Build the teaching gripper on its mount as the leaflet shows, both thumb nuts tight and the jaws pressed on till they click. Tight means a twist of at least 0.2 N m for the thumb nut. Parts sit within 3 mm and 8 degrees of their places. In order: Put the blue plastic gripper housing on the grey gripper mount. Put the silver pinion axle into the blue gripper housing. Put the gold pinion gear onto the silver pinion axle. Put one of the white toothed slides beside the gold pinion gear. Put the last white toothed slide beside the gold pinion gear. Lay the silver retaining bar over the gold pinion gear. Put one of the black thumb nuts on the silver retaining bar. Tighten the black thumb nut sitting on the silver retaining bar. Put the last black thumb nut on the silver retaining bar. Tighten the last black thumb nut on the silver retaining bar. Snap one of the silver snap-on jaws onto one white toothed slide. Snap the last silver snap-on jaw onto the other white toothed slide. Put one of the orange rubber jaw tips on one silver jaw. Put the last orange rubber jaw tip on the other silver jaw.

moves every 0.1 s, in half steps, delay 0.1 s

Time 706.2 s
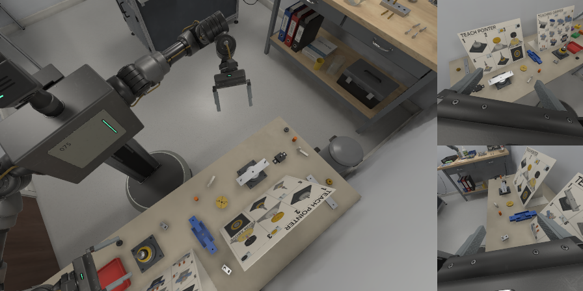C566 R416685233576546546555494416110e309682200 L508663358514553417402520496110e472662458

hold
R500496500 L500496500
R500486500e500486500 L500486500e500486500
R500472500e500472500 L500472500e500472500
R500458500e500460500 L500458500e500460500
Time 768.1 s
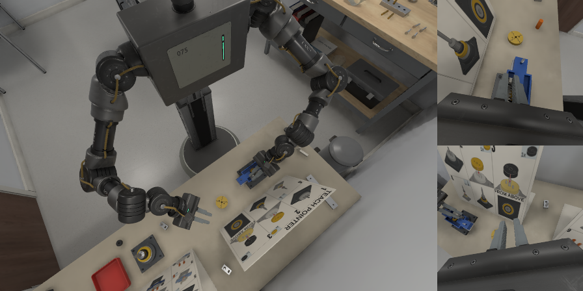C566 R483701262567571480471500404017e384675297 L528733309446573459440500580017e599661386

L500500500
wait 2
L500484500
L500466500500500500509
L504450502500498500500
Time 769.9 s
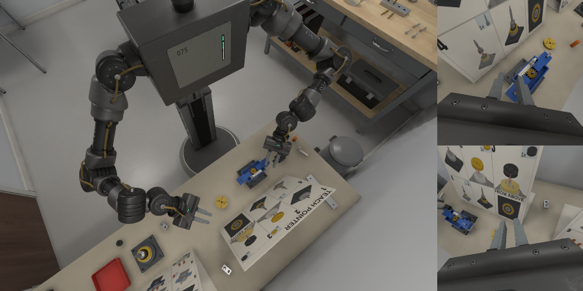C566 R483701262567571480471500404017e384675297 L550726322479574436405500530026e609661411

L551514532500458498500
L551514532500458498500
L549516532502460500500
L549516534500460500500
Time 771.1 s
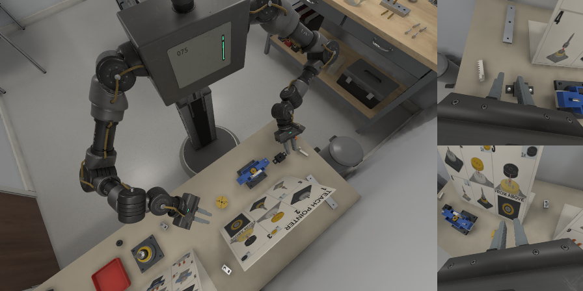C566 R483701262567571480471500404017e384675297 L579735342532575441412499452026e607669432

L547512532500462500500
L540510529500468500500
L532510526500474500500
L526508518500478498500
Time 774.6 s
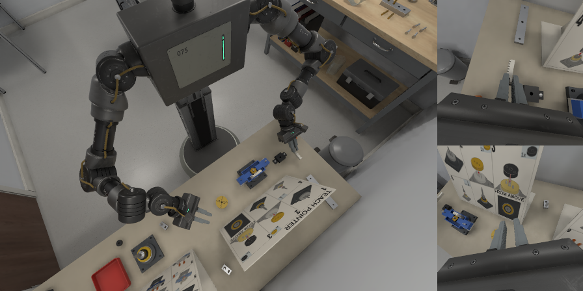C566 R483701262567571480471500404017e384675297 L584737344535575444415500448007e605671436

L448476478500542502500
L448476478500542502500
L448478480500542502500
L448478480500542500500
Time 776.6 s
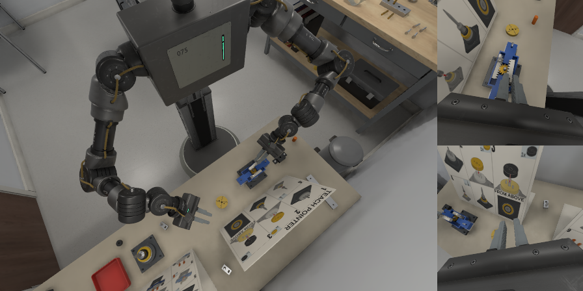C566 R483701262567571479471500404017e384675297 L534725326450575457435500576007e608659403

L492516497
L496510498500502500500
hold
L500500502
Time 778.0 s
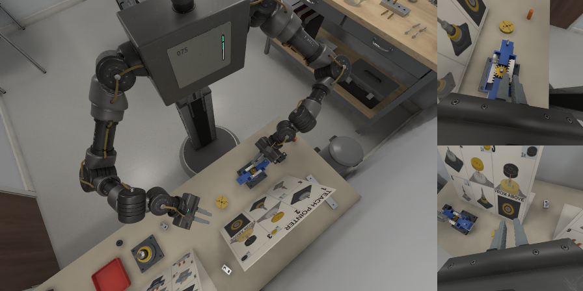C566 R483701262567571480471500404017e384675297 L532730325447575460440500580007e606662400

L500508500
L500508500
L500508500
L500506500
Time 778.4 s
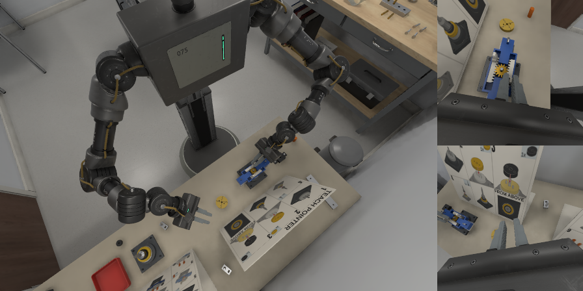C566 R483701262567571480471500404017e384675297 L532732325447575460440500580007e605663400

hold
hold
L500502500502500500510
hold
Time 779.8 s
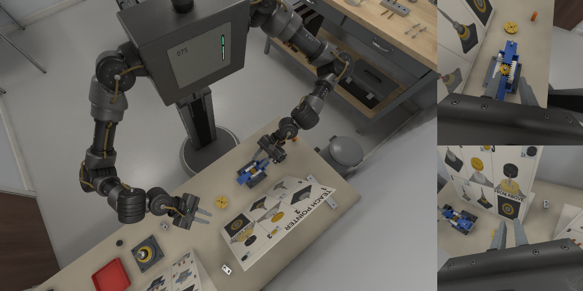C566 R483701262567571480471500404017e384675297 L536726325451576457435500576044e608659402

L577496504504462498500
L578498502504460498500
L580500498504458496500
L578500496504458496500
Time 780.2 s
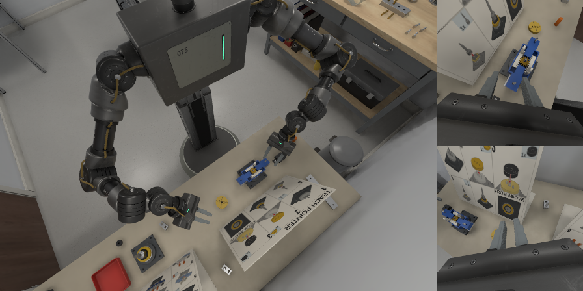C566 R483701263567571480471500404017e384675297 L551724326465578448417500556048e612657410

L576500492504460498500
L575498490506460498500
L573500486506458498500
L573500484506458498500e506486496
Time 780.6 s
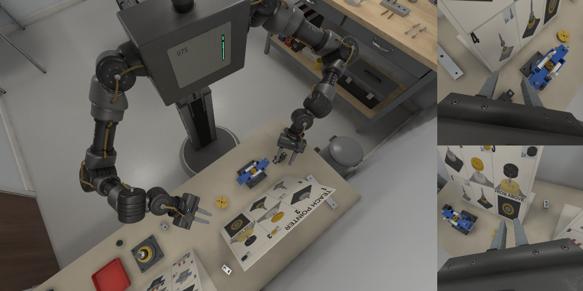C566 R483701263567571480471500404017e384675297 L564724325480580443406500533048e614655415

L573500482506460500500
L571498478506460500500
L568500476506460500500
L568500473504458500500
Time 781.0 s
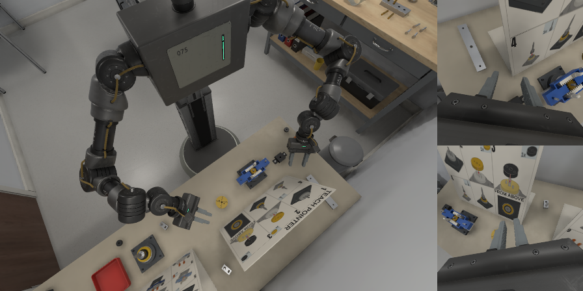C566 R483701262567571479471500404017e384675297 L581724320498583444400499502048e614653413

L564508471504460500500
L564518469506460500500
L563532463506458500500
L561542459506458500500
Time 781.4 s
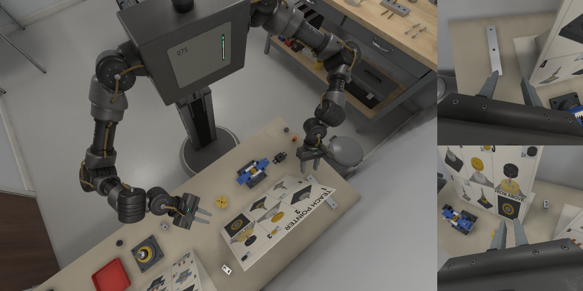C566 R483701263567571479471500404017e384675297 L594727314514585448404499474048e613653407

L559550457504462502500
L558552453504466502500
L552546452504474500500
L542536452502482500500
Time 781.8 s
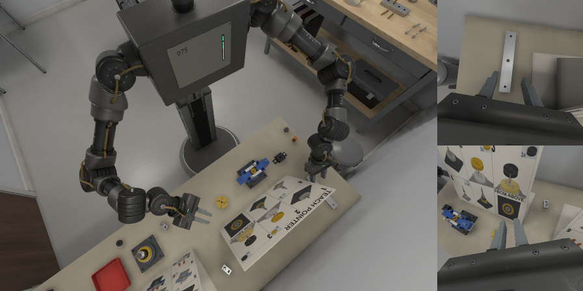C566 R483701262567571479471500404017e384675297 L605736306524586455412499452048e607657396

L531528459
L522520470500496500500
L511512483
L504504494
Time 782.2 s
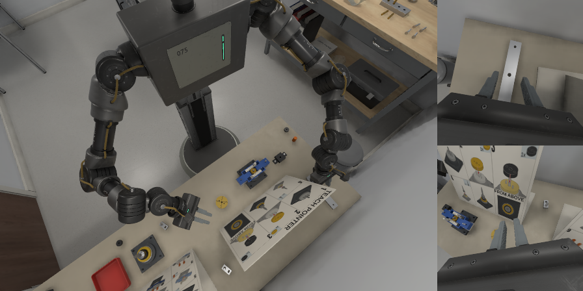C566 R483701262567571480471500404017e384675297 L612742298527587459417500444048e601659386

hold
hold
L504510498
L506522494
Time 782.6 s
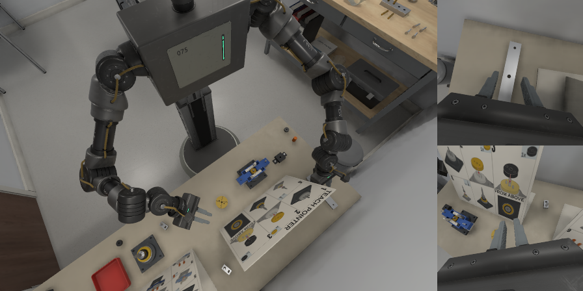C566 R483701263567571480471500404017e384675297 L612742297528587459417500445048e600659385

L505530492
L505528492498500498500
L504524496
L502518498
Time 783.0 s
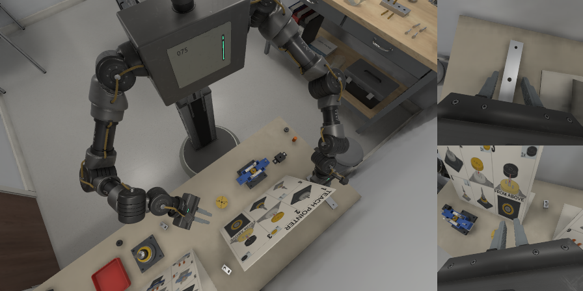C566 R483701262567571480471500404017e384675297 L614748296528586458417500445048e597661383

hold
hold
hold
L500500502500500500460
L500500502500500500460
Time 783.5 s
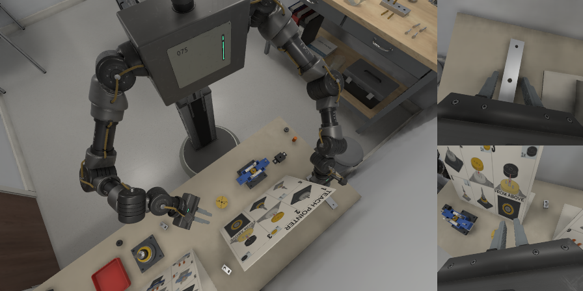C566 R483701262567571480471500404017e384675297 L614750296528586458417500445048e596662383

L500500500500500500460
L500500500500500500464
hold
hold
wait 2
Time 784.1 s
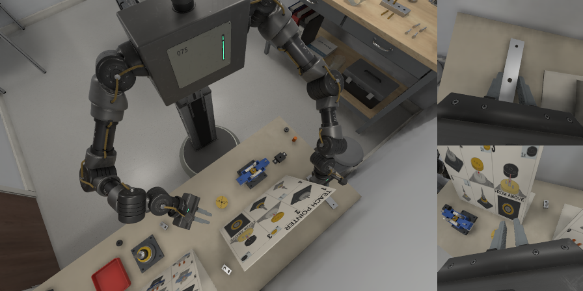C566 R483701262567571480471500404017e384675297 L614750296528586458417500444030e596662383

L494488506
L489476519500502500500
L481470540500506500500
L471472563500510500500
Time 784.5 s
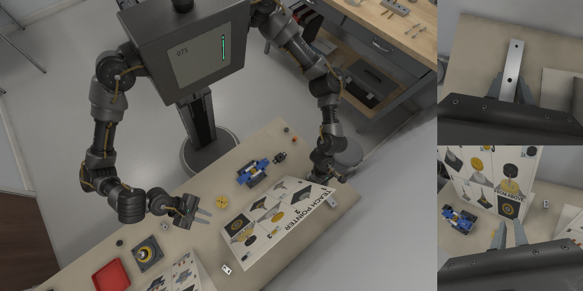C566 R483701262567571480471500404017e384675297 L612747298528586458416500445030e598662385

L462476583500518500500
L457478596500524502500
L456478600500532502500
L452478598500536502500
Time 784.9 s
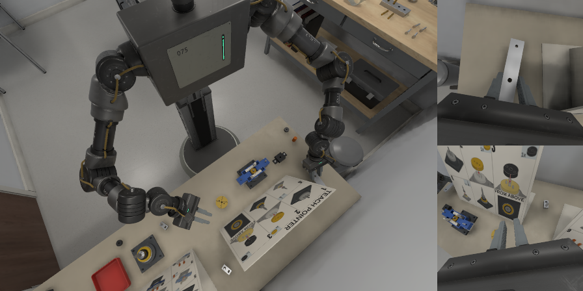C566 R483701262567571480471500404017e384675297 L605742315522586454410500457030e607660401

L449478588500540500500
L446478583500540500500
L443478571500540500500
L440478559500540502500
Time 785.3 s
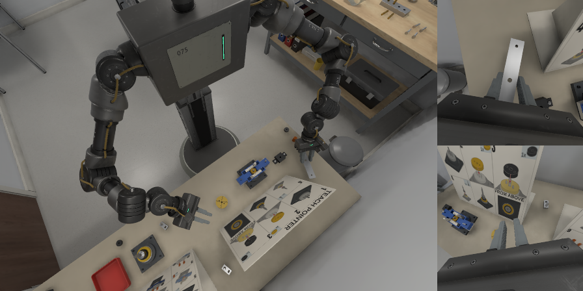C566 R483701262567571480471500404017e384675297 L595737332510586450402501482030e614655419

L438478547500542502500
L435478537500540500500
L432478526500540500500
L429478516502540500500e507486489
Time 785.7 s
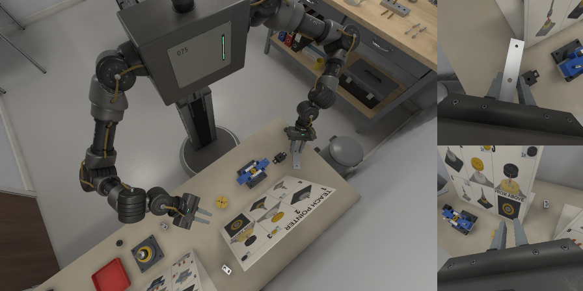C566 R483701263567571480471500404017e384675297 L582733342495586450401500510030e616651428

L426476504502540500500
L423476494500540500500
L420478484500540502500
L418480474500540502500
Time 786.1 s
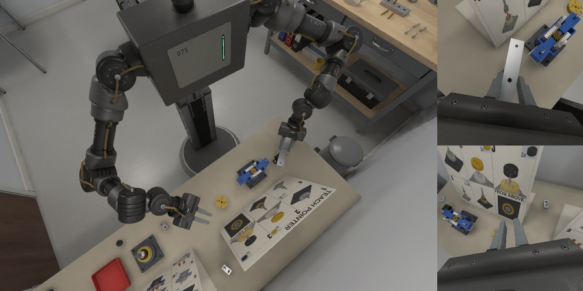C566 R483701262567571480471500404017e384675297 L567729342482587453407501537030e617650424

L415482463500540500500
L414486453500538500500
L413488443500538500500
L417490438500536500500
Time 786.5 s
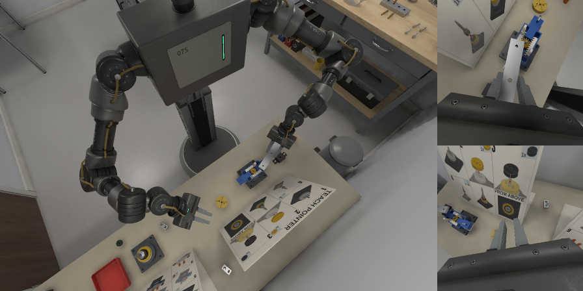C566 R483701263567571479471500404017e384675297 L550725334469586460421500561030e614652409

L423492438500532500500
L431492443500526500500e458494407
L446496452500520500500
L461498463500516500500
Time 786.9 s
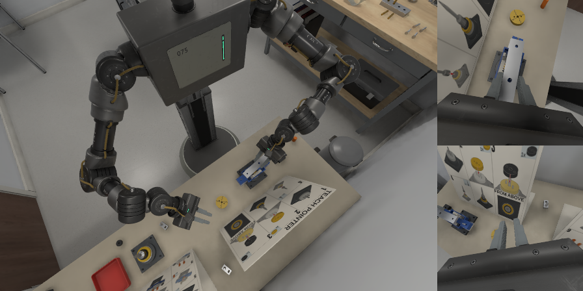C566 R483701262567571479471500404017e384675297 L535724322462587468435500576030e606652389

L476506478500510500500
L489508487
L496508496500502500500
hold
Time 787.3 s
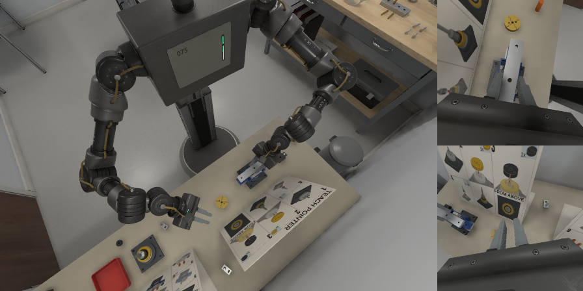C566 R483701262567571480471500404017e384675297 L531725318460587470440500580030e601652381

hold
L500498500
hold
L502500500498500500500
L502504500
L502506500498498502500
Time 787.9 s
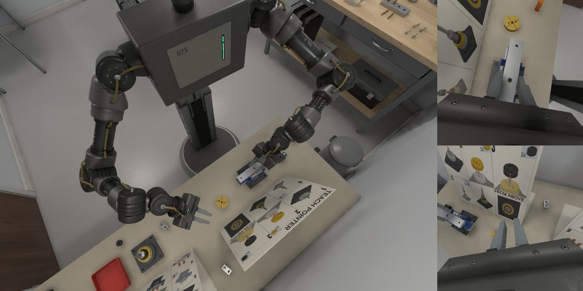C566 R483701262567571480471500404017e384675297 L530726318460587470441500581030e601653381

L500508500
L500508500
L500506500
L500506500
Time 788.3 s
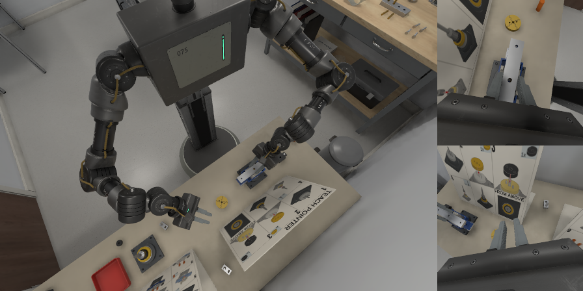C566 R483701262567571480471500404017e384675297 L531727317459586469440500580030e601654382

L500508500
L500510502
L500508502
L500508500
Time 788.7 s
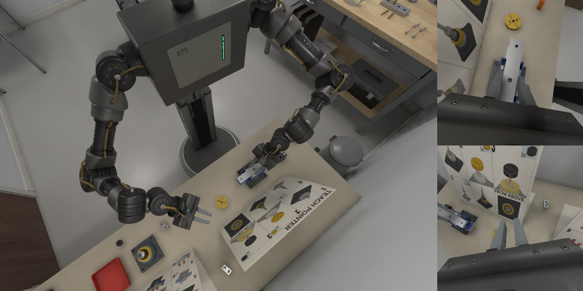C566 R483701262567571480471500404017e384675297 L531729317459586469440500580030e601655382

L500508500
L500508500
L502506498
L502502500
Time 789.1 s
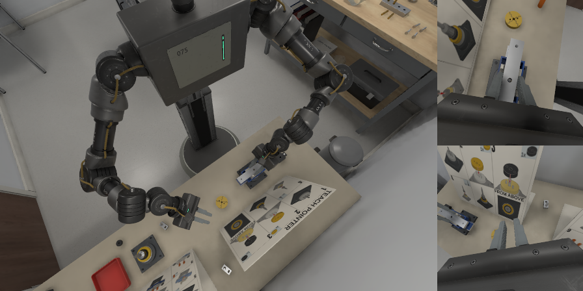C566 R483701262567571480471500404017e384675297 L531731317459586469440500580030e600656383

L498500504
L498502502
L502502498
hold
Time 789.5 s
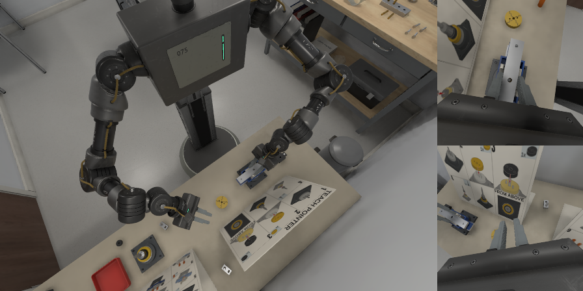C566 R483701262567571480471500404017e384675297 L531731318459586469440500580030e600656383

L498500502
hold
hold
L502500500
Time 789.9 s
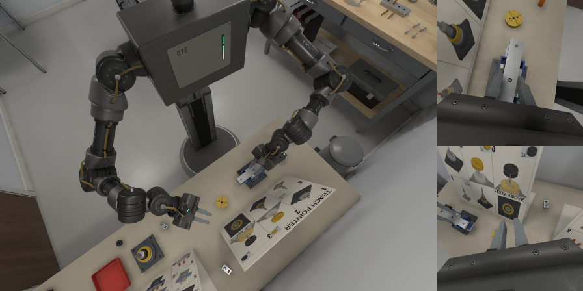C566 R483701262567571480471500404017e384675297 L530731318459586469440500580030e600656383

hold
hold
hold
L500502500
L500506500
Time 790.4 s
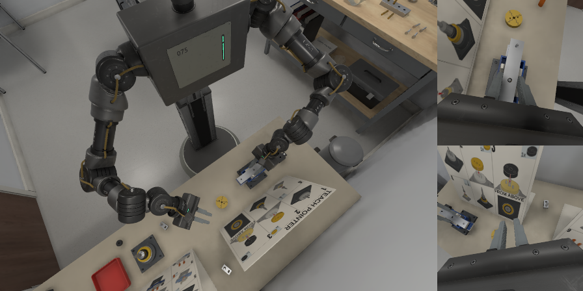C566 R483701262567571480471500404017e384675297 L531732318459586469440500580030e600656383

L500508500
L500506500
hold
hold
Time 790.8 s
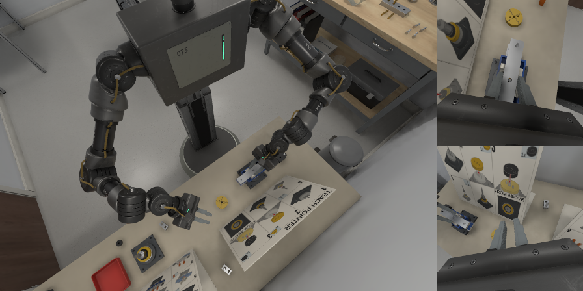C566 R483701262567571480471500404017e384675297 L531733317459586469440500580030e600657383

hold
L500500500500500500510
hold
hold
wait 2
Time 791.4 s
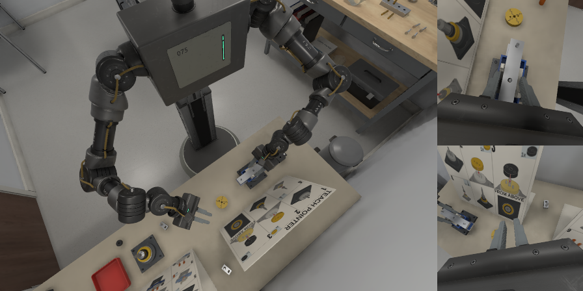C566 R483701262567571480471500404017e384675297 L531733317459586469440500580040e599657383

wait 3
L500484502
L502468504500500500503
L511454511502494498500
L522454524504488496500
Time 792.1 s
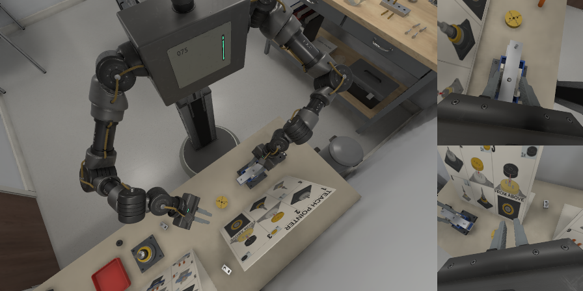C566 R483701262567571480471500404017e384675297 L531730318459586469440500580040e600656383

L537470541507480491500
L549494556509472489500
L560512567513466489500
L564522571515464489500
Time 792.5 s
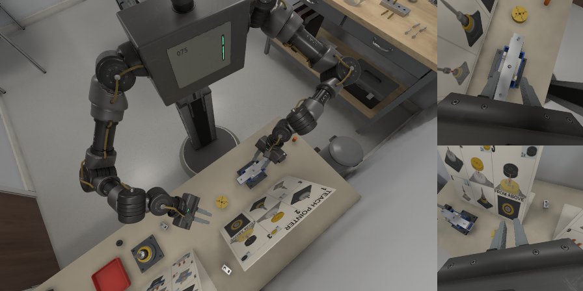C566 R483701262567571480471500404017e384675297 L537724325468589468430500571043e606651387

L564528573515464489500
L562530573515464489500
L562530577517464491500
L562526575517464491500
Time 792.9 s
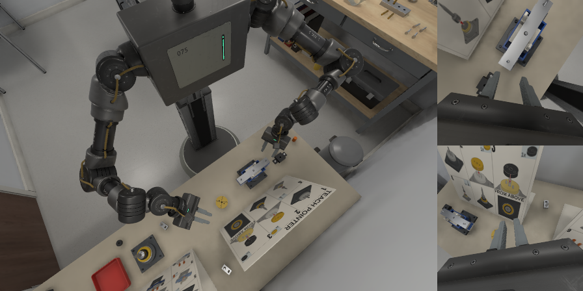C566 R483701262567571480471500404017e384675297 L550729340483594471414500551043e610651397

L562526575517464493500e517490539
L562528577519464492500
L562528577520464494500
L560528577520464496500
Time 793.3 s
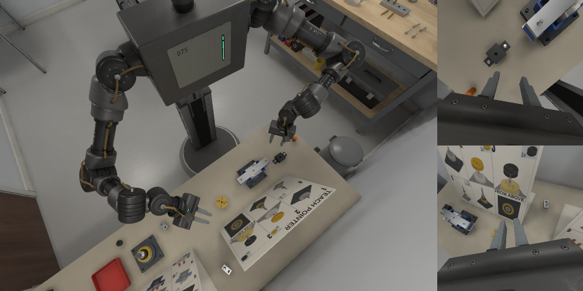C566 R483701263567571480471500404017e384675297 L563735355494598480404500528043e614649405

L558526576518464499500
L556524574518466499500
L549520562516472499500
L540518553514476499500
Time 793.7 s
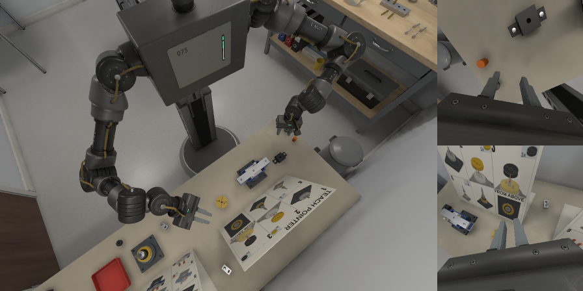C566 R483701262567571480471500404017e384675297 L573739369499600490400499506043e616649416

L529514540510482499500
L520510528506486500500
L509504515
L504500506502498500500
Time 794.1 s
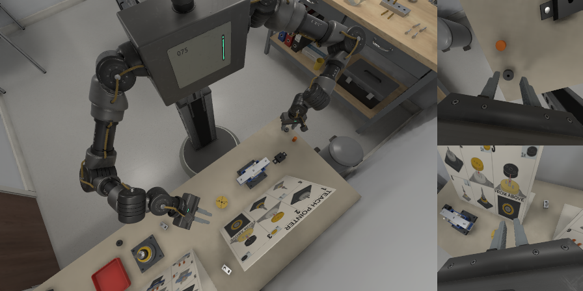C566 R483701262567571480471500404017e384675297 L581743378500600499400500491043e617648422

L500500500
hold
hold
L500510500
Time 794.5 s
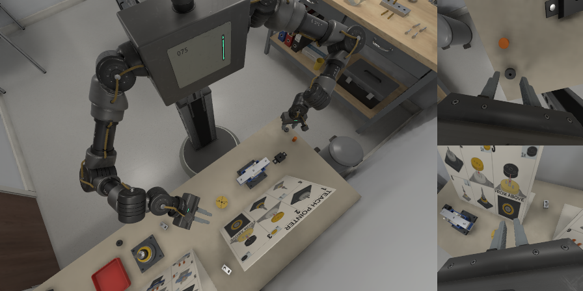C566 R483701262567571480471500404017e384675297 L582743379500600500401500489043e617648422

L500520500
L500528500
L498528500
L498524500
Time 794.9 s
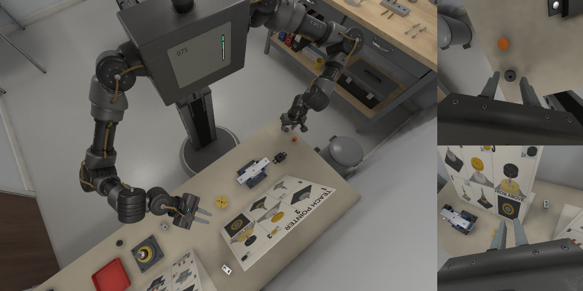C566 R483701263567571480471500404017e384675297 L582746379500600500401500489043e617650422

L498518498
L500510500
hold
hold
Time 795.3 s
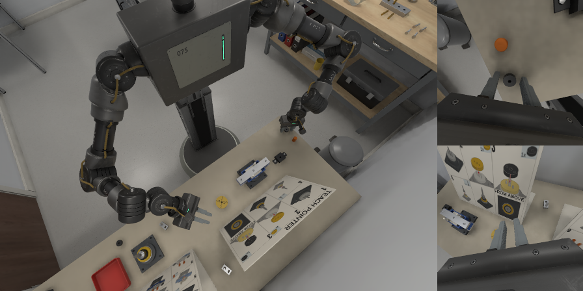C566 R483701262567571480471500404017e384675297 L581750379500600500401500489043e616652421

L500500500500500500460
L500500500500500500460
L500500500500500500460
hold
L500500500500500500472
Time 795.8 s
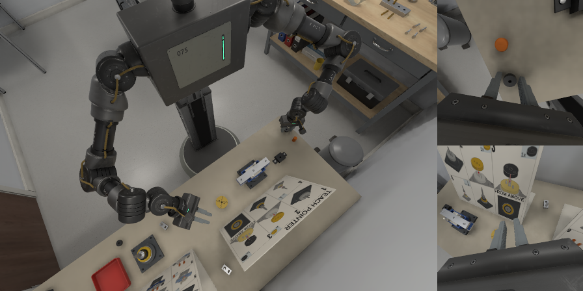C566 R483701262567571480471500404017e384675297 L582750379500600500401500489028e616652422

hold
hold
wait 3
L493486493500496500500
L486472479500494500500
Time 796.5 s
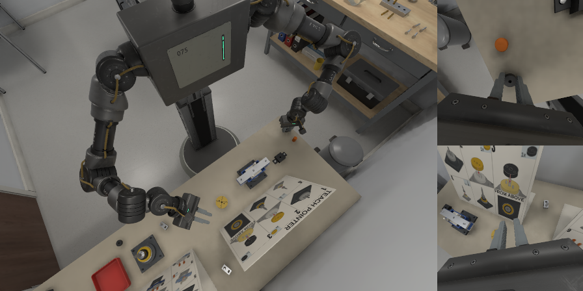C566 R483701262567571480471500404017e384675297 L582750379500600500401500489023e616652422

L471464458500488500500e498490448
L457462439500482500500
L443458420500476500500e482488395
L437458411500474500500e474468372
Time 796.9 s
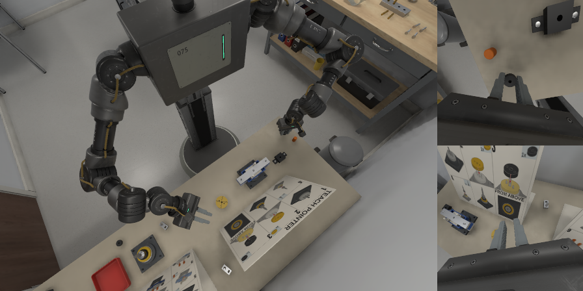C566 R483701263567571479471500404017e384675297 L575743370500600499402500479023e615651413

L434456407502472500500e467448358
L434458407502472500500e457444363
L437458409500472500500e450444376
Re494496498 L437458411500474500500e445452392
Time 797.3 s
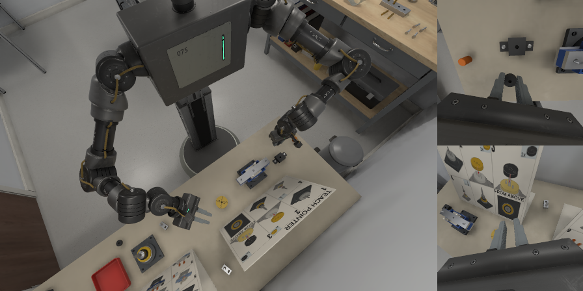C566 R483701262567571479471500404017e384675297 L562735351500600500408500460023e608642386

L441460416500474500500e442452404
L446468424500478500500e443462420
L455478437500482500500e453476442
L466486453500486502500e463492461
